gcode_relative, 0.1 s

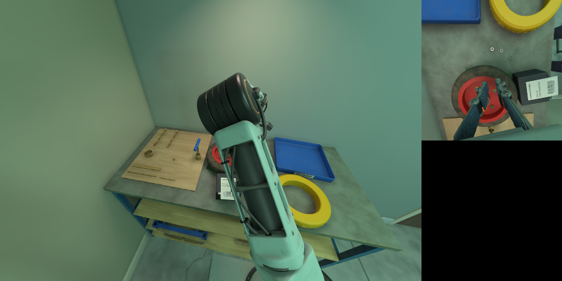R 559 73 1067, 1 -1 -100, -98 -18 -1, 21. Base. Camera 3 151 1594, 74 14 -65, 19 -98 0

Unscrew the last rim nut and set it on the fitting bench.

G91 G1 X1.6 Y23.0 Z0.0 A0.3 B0.1 C-7.2 S21.0
